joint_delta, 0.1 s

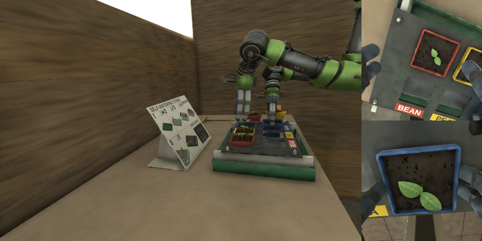R joints -18 3 102 38 -90 113, 461 -28 114, 0 0 -100, 0 -100 0, 80, tips 0 -49 146, 12 48 147, -12 48 146. L joints 7 13 104 39 -98 107, 577 219 202, 17 5 -98, 27 -96 0, 97, tips 0 58 146, 12 -57 146, -12 -57 147. Torso joints 736. Base. Camera 484 957 356, 40 -89 -22, -92 -39 -9

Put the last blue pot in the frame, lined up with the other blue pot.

R500496480500521484485t500512500i500491500m500489500 Lt500500500i500500501m500499500 B500500500
